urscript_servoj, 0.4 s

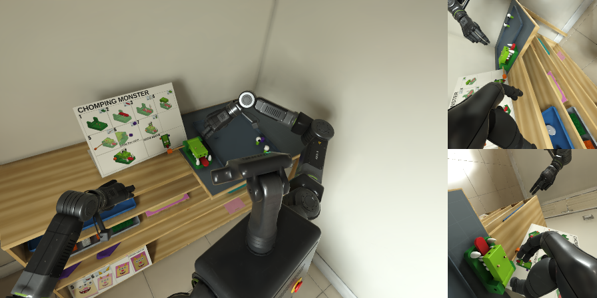R joints 121 69 -99 96 123 -62 -77, 543 -301 962, 47 0 -88, 0 100 0, 34, tips 15 22 125, 23 72 125, 7 72 125, -10 40 66, -21 39 59. L joints 86 57 -64 113 91 -61 -45, 516 160 903, 47 0 -88, 0 100 0, 96, tips 15 12 123, 24 -106 124, 6 -106 125, -10 -40 66, -21 -39 60. Torso joints 171. Base. Camera -25 289 1663, 46 -56 -69, -69 -71 12
servoj([2.1187, 1.2046, -1.7244, 1.6683, 2.1550, -1.0769, -1.3449]) # right
rq_move(164) # right
set_thumb([0.015, 0.022, 0.125]) # right
set_index([0.023, 0.072, 0.125]) # right
set_middle([0.007, 0.072, 0.125]) # right
set_ring([-0.010, 0.040, 0.066]) # right
set_little([-0.021, 0.039, 0.059]) # right
servoj([1.5013, 0.9972, -1.1141, 1.9792, 1.5943, -1.0608, -0.7937]) # left
rq_move(0) # left
set_thumb([0.015, 0.012, 0.123]) # left
set_index([0.024, -0.106, 0.124]) # left
set_middle([0.006, -0.106, 0.125]) # left
set_ring([-0.010, -0.040, 0.066]) # left
set_little([-0.021, -0.039, 0.060]) # left
set_torso([0.171])
set_base([0.000, 0.000, 0.0000])

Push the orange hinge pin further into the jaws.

servoj([2.1175, 1.2034, -1.7247, 1.6656, 2.1559, -1.0770, -1.3470]) # right
set_thumb([0.015, 0.022, 0.124]) # right
servoj([1.5184, 0.9073, -1.1434, 1.9377, 1.5087, -1.0717, -0.5942]) # left
rq_move(13) # left
set_thumb([0.015, 0.004, 0.124]) # left
set_index([0.024, -0.098, 0.125]) # left
set_middle([0.006, -0.097, 0.125]) # left
set_base([0.000, 0.000, -0.0004])
